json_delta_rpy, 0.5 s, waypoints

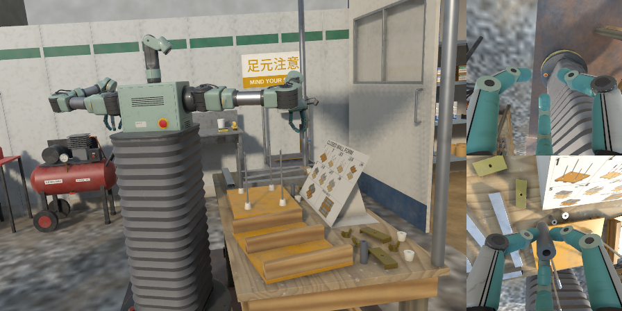R 249 -631 280, -11 -13 -98, -95 31 7, 16, tips 0 -16 146, 14 8 146, -14 8 146. L 350 421 314, 0 0 -100, 82 -57 0, 41, tips 0 28 146, 25 -14 147, -25 -14 147. Base. Camera -1491 -683 537, 95 22 -21, 21 -98 -7

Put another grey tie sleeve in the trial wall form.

{"right": {"position": {"x": -77.8, "y": 148.0, "z": 26.4}, "rotation": {"roll": 0.6, "pitch": 0.5, "yaw": -9.1}, "grip": 0.01, "thumb": {"thumb_x": 0.0, "thumb_y": 9.9, "thumb_z": -4.8}, "index": {"index_x": -10.2, "index_y": -6.6, "index_z": -5.8}, "middle": {"middle_x": 11.5, "middle_y": -7.1, "middle_z": -6.6}}, "left": {"position": {"x": -0.2, "y": 0.7, "z": -0.3}, "rotation": {"roll": -0.1, "pitch": 0.0, "yaw": 0.0}, "thumb": {"thumb_x": 0.0, "thumb_y": -0.2, "thumb_z": 0.0}, "index": {"index_x": 0.9, "index_y": -0.3, "index_z": 0.2}, "middle": {"middle_x": -0.2, "middle_y": 0.3, "middle_z": 0.0}}, "base": {"forward": -0.1, "left": 0.0, "turn_left": 0.0}}
